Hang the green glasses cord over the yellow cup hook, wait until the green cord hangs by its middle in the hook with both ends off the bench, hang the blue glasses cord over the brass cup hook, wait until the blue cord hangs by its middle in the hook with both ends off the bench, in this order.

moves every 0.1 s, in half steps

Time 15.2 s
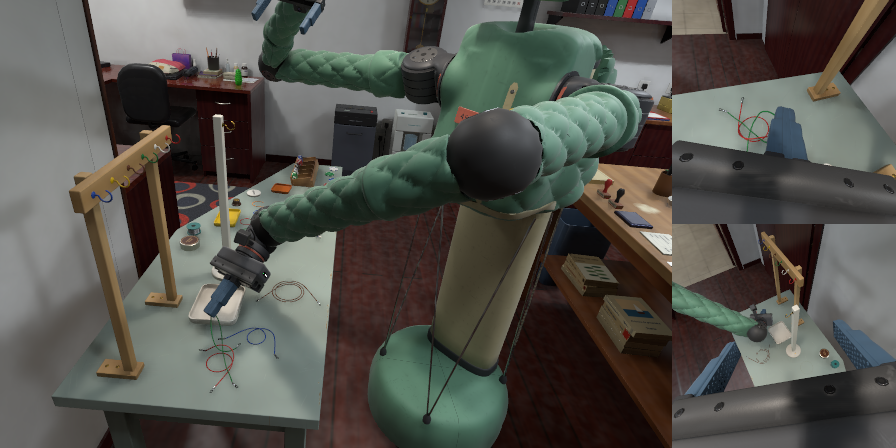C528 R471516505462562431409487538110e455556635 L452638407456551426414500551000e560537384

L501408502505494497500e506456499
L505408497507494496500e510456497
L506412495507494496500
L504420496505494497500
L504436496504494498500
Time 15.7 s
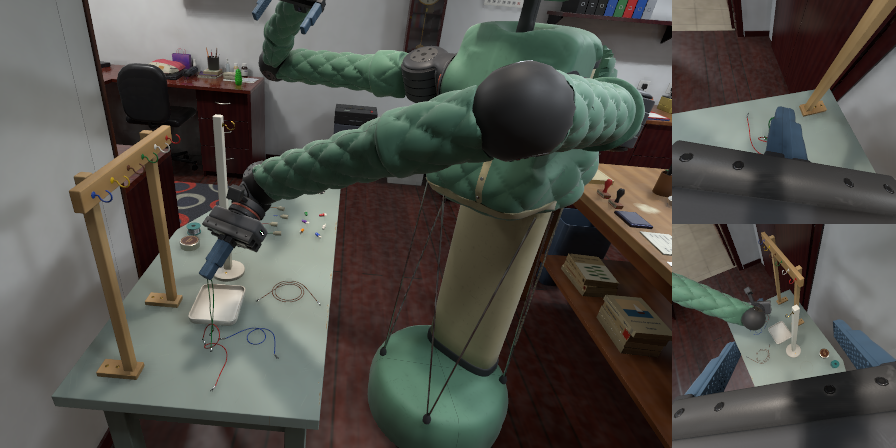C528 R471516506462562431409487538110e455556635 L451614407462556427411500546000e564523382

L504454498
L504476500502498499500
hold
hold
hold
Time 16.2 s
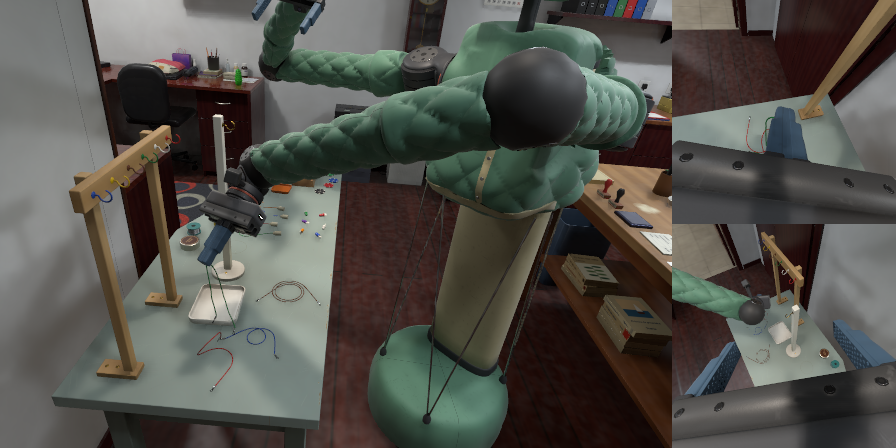C528 R471516505462562431409487538110e455556635 L452608407464558427410500544000e566520382

hold
hold
hold
hold
hold
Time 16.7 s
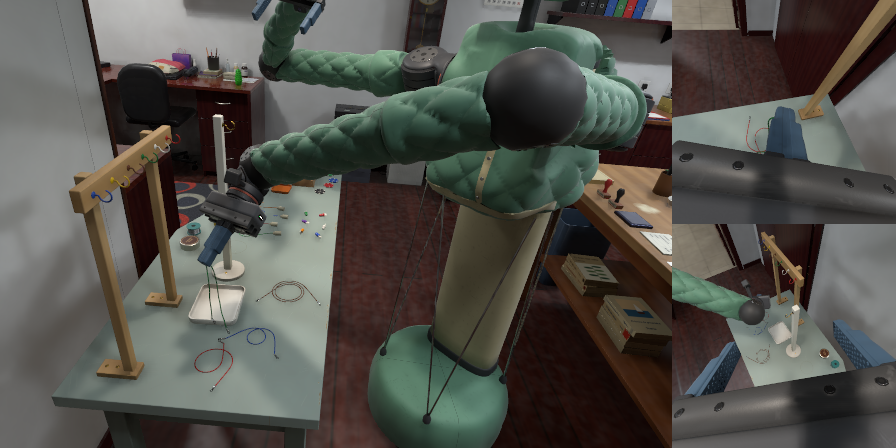C528 R471516505462562431409487538110e455556635 L452608407464558427410500544000e566520382

hold
hold
hold
hold
hold
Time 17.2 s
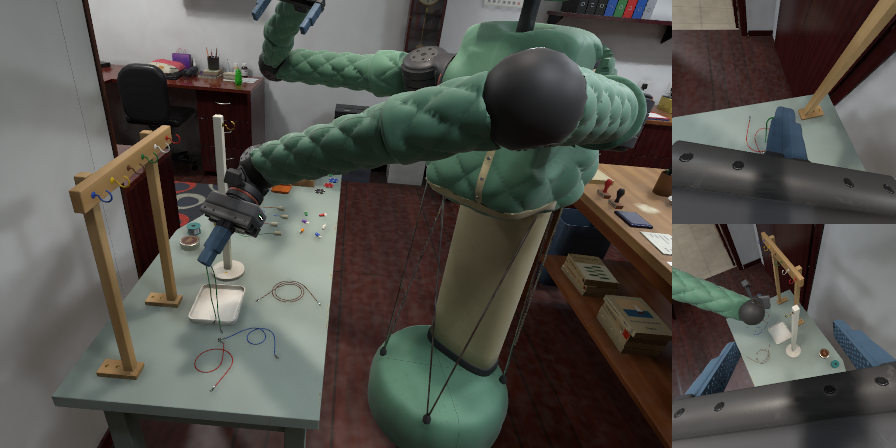C528 R471516505462562431409487538110e455556635 L452608407464558427410500544000e566520382

hold
hold
L502496499
hold
hold
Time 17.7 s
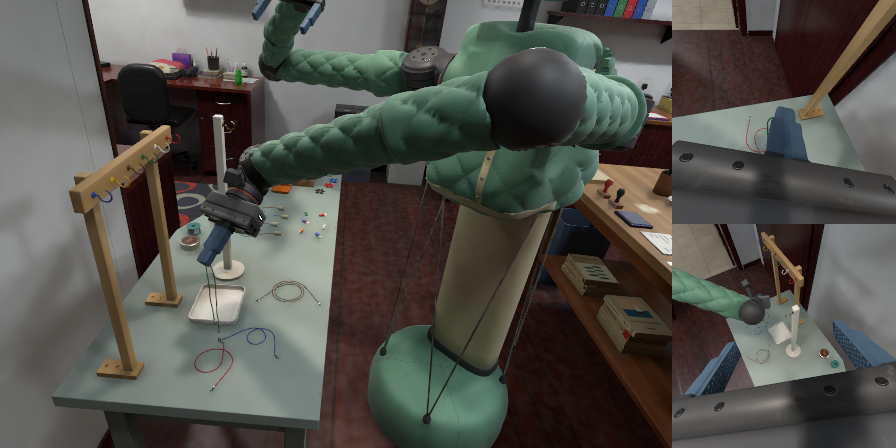C528 R471516505462562431409487538110e455556635 L452608407464558427410500544000e566520382

hold
hold
hold
hold
hold
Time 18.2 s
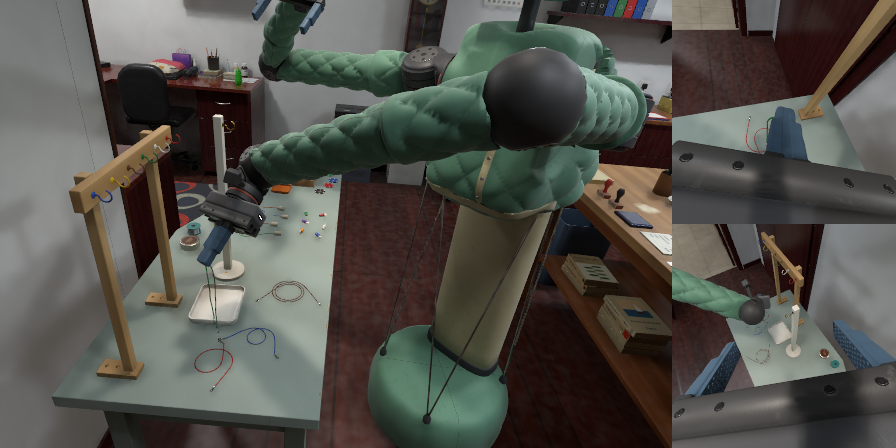C528 R471516505462562431409487538110e455556635 L452608407464558427410500544000e566520382

hold
hold
hold
hold
hold
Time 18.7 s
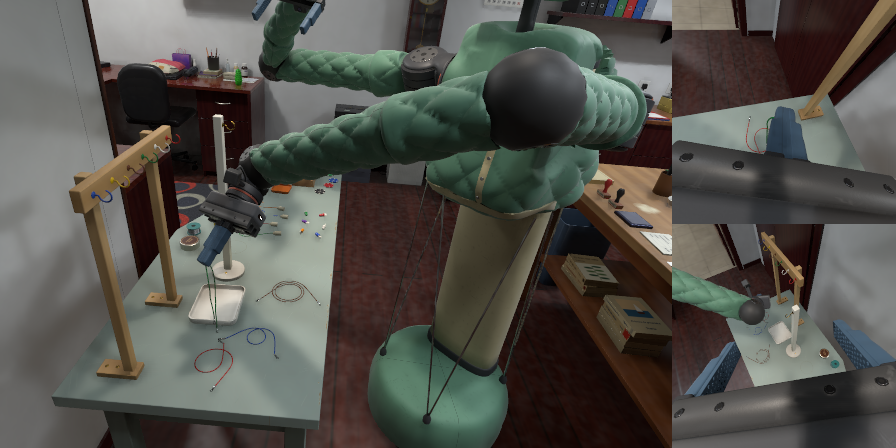C528 R471516505462562431409487538110e455556635 L452608407464558427410500544000e566520382

hold
hold
hold
hold
hold
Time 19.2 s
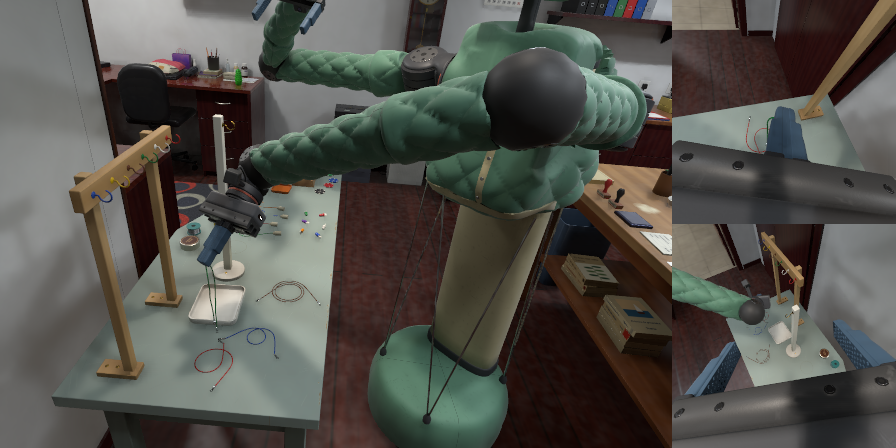C528 R471516505462562431409487538110e455556635 L452608407464558427410500544000e566520382

hold
hold
hold
hold
hold
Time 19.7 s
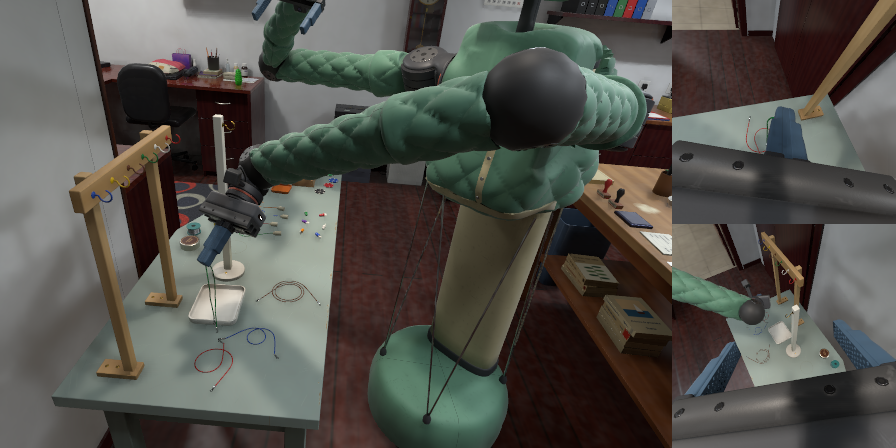C528 R471516505462562431409487538110e455556635 L452608407464558427410500544000e566520382

hold
hold
hold
L503484496500498500500
L501466493500496500500
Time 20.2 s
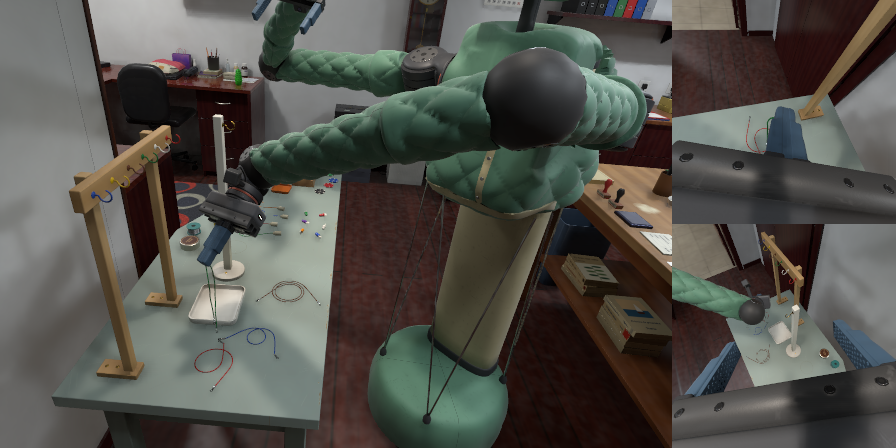C528 R471516505462562431409487538110e455556635 L452607406464558427410500544000e566520382

L498444487502492499500e497480508
L498428483504490500500e503474505
L496408478506488499500e504466507
L496398475505486497500e505466506
L495394476505486497500e502462513
